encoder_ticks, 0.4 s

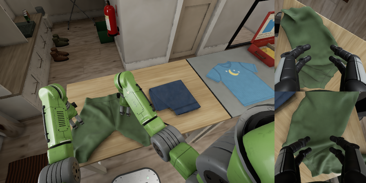R joints -19 -10 64 52 130 134 -3, 487 -59 957, -1 -1 -100, -88 47 0, 52, tips 18 -34 146, 18 34 147, -18 35 146, -18 -34 146. L joints 6 -15 65 58 128 137 -30, 487 244 957, -1 0 -100, 88 47 0, 52, tips 19 34 146, 18 -34 146, -18 -34 146, -18 34 146. Torso joints 813. Base. Camera 104 -18 1650, 57 -15 -81, -25 -97 0
1833,1930,2773,2641,3527,3575,2014,52,18,-34,146,18,34,147,-18,35,146,-18,-34,146,2121,1873,2784,2704,3507,3604,1703,52,19,34,146,18,-34,146,-18,-34,146,-18,34,146,813,0,0,2048

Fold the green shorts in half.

1828,2034,2712,2564,3574,3507,1898,52,18,-35,146,18,34,147,-18,35,147,-18,-34,146,2105,1964,2737,2632,3550,3546,1595,52,19,34,146,18,-34,146,-18,-34,146,-18,35,147,813,0,0,2048
